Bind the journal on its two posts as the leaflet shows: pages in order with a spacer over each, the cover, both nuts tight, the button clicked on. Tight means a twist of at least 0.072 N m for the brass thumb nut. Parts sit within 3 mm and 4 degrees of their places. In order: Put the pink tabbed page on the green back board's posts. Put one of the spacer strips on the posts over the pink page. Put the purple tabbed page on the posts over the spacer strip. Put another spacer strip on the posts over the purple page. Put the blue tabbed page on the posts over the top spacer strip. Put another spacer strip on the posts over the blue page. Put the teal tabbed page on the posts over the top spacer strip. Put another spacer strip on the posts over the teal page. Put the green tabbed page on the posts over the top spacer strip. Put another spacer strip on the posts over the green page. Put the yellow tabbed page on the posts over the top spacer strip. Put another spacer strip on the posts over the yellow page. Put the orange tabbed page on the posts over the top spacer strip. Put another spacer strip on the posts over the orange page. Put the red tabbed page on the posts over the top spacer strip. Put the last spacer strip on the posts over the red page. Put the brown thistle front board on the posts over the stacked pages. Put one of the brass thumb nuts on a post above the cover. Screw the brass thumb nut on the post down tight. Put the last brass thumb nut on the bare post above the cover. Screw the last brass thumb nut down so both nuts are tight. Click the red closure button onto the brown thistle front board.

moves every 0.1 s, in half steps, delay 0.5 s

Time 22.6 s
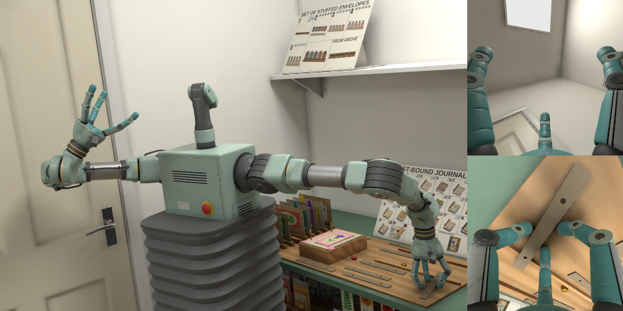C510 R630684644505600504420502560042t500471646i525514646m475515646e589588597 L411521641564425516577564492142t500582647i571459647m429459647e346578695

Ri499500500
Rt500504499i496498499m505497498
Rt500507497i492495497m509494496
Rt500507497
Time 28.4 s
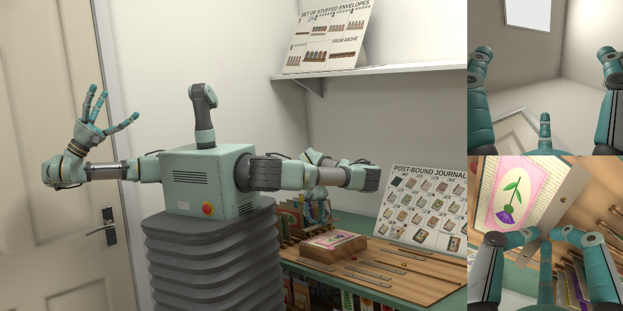C510 R565661748504600496440506580015t500482645i513508643m490508643e597609692 L412520642564425516576564492142t500582647i571459647m429459647e346578695

R498534499
R499524497
hold
R501502498
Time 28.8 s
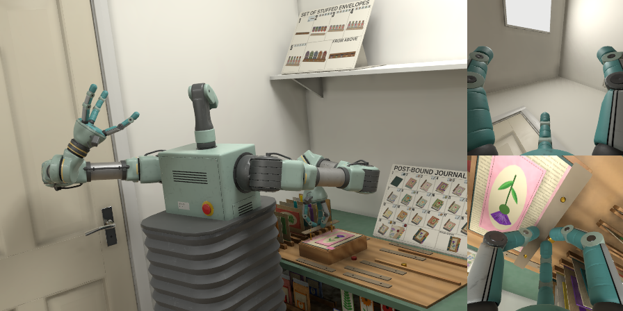C510 R564664749506600495440507580015t500482645i513508643m490508643e597611693 L412520641564425516576564492142t500582647i571459647m429459647e346578695

hold
hold
hold
Rt500503499i499499500m501498499
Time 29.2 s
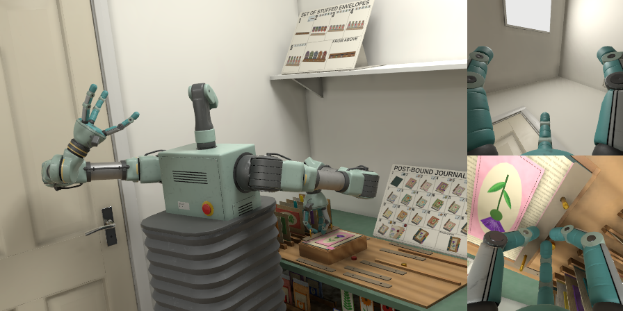C510 R564670749506600495440507580015t500482645i513508643m490508643e596615692 L412520642564425516576564492142t500582647i571459647m429459647e346578695

Rt500499500i502501501m496500501
Rt500496501i506503503m492503503
Rt500494501i507503503m490504503
Rt500495502
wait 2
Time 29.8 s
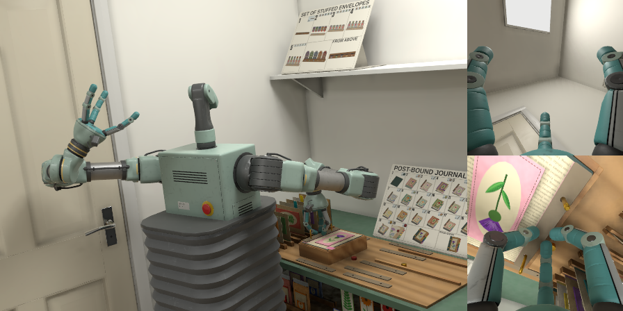C510 R564671749506600495440507580015t500482645i513508643m490508643e596615692 L412520642564425516576564492142t500582647i571459647m429459647e346578695

hold
R498488499
R498468499
R498438499502496501500
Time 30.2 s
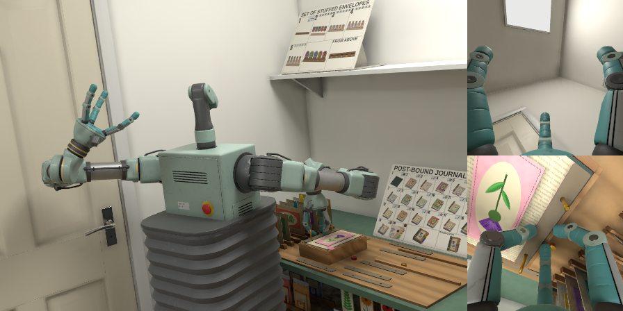C510 R564671749506600495440507580028t500477646i519511646m481511646e596615692 L412520642564425516576564492142t500582647i571459647m429459647e346578695

R499410502502490501500
R497406514504474500500t500502499i499500500m501499500
R493422535504454500500t500506498i495497498m505497498
R488444563508430502500t500504499i498499500m502498500
R485452591510410503500t500502500i498499500m502499500
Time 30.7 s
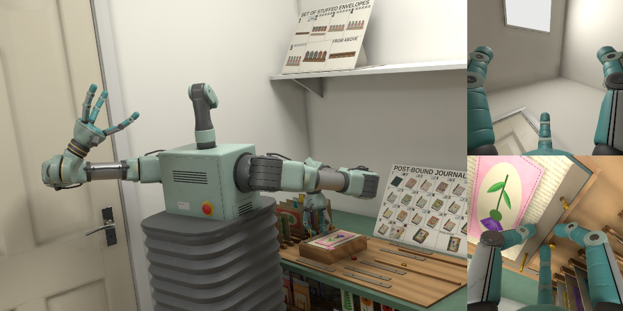C510 R564670749506600495440507580031t500476647i520511646m480512646e596614692 L412520642564425516576564492142t500582647i571459647m429459647e346578695

R481450616513396502500t500503499i495497498m505497498
R482448628513390502500t500499500i500500501m501500500
R480446631515388501500t500503499i496498499m504498499
R482446632514388503500t500499501i501501501m499501501
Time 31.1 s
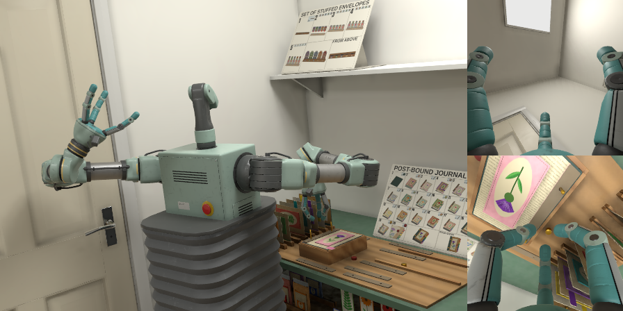C510 R564655752506600498430505571028t500478646i519511646m481511646e597604694 L412520641564425516576564492142t500582647i571459647m429459647e346578695

R482450623514396503500t500503499i496498498m503498498
R485460609513408502500t500498501i502501501m498501501
R488490581511430501500t500501500i498498500m502499500
R492530550509454500500t500504499i495497498m505497498
